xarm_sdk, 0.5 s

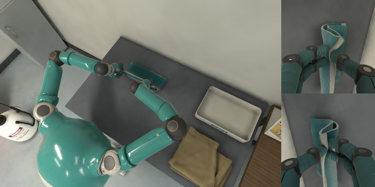R 550 -129 141, 50 -1 -86, -86 1 -50, 0, tips 0 -11 145, 12 6 147, -12 4 145. L 552 97 140, 50 0 -87, 87 -1 50, 1, tips 0 11 146, 12 -7 146, -12 -7 145. Base. Camera 164 -422 1170, 28 28 -92, 53 -84 -10
right.set_servo_cartesian([550.0, -128.8, 140.8, -149.7, -0.1, -90.9])
right.set_gripper_position(0)
right.move_thumb(0.0, -10.8, 145.2)
right.move_index(11.5, 5.9, 146.6)
right.move_middle(-11.5, 4.5, 145.0)
left.set_servo_cartesian([551.7, 97.0, 140.3, 150.1, -0.4, 89.5])
left.set_gripper_position(8)
left.move_thumb(0.0, 11.5, 145.8)
left.move_index(11.5, -7.0, 145.7)
left.move_middle(-11.5, -6.8, 144.9)
base.move(0.0, 0.0, 0.0)

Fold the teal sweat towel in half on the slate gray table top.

right.set_servo_cartesian([508.6, -129.0, 102.6, -147.0, 0.0, -91.0])
right.move_thumb(0.0, 18.6, 126.8)
right.move_index(11.5, -18.2, 133.2)
right.move_middle(-11.5, -15.5, 133.7)
left.set_servo_cartesian([510.4, 97.1, 102.0, 147.3, -0.4, 89.4])
left.set_gripper_position(0)
left.move_thumb(0.0, -20.5, 125.3)
left.move_index(11.5, 15.9, 133.5)
left.move_middle(-11.5, 14.6, 133.3)
base.move(-0.2, 0.0, 0.0)
